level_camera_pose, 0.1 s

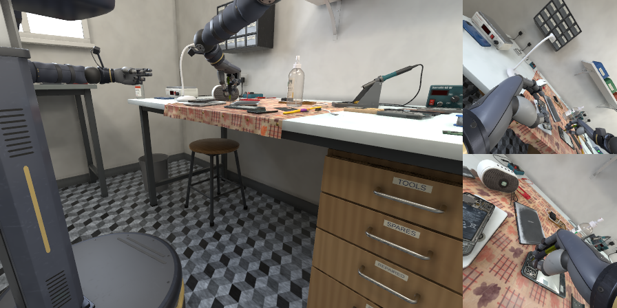R -8 36 980, 12 99 12, 67 -17 73, 5, tips 15 36 125, 24 56 126, 6 55 125, -10 41 62, -21 39 56. L -382 -48 1110, 97 0 -24, -24 0 -97, 35, tips 15 -22 124, 24 -72 125, 6 -72 125, -10 -40 66, -22 -39 59. Base. Camera 856, 0 29 96, 100 0 0
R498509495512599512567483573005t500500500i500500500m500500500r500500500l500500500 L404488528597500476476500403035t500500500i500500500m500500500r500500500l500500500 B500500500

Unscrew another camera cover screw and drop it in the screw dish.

R498510495512598512567483573000t501505499i499497499m500499500r500500499l500501499 Ll500500499
